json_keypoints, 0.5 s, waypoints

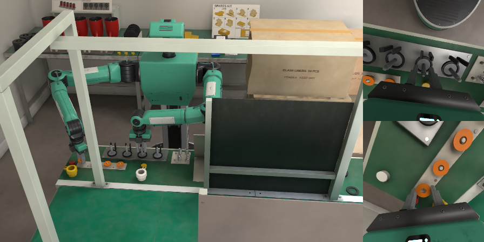R 556 -426 38, 0 0 -100, 71 71 0, 38. L 469 -113 52, 0 0 -100, 0 100 0, 28. Base. Camera 1988 273 1293, -82 -9 -56, -10 100 -2
{"right": {"points": [555.2, -425.8, 157.6, 535.2, -446.8, 37.5, 576.3, -405.5, 37.6]}, "left": {"points": [468.9, -113.8, 172.2, 468.8, -89.0, 52.3, 469.0, -137.5, 52.1]}, "base": [0.0, 0.0, 0.000]}

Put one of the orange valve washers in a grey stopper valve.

{"right": {"points": [507.0, -346.9, 214.0, 500.8, -370.2, 94.0, 515.8, -324.3, 94.1]}, "left": {"points": [466.5, -105.6, 198.6, 466.6, -81.1, 78.7, 466.8, -129.5, 78.6]}}
